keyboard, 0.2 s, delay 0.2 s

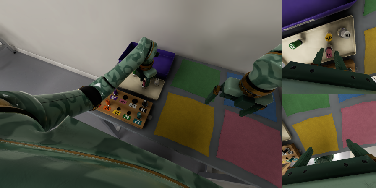R 305 396 185, 0 100 0, 92 0 -40, 110. L 20 523 393, 0 100 -1, 60 -1 -80, 35. Base. Camera 578, 0 86 52, 100 0 0

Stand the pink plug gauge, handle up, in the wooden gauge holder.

L> a1 f2
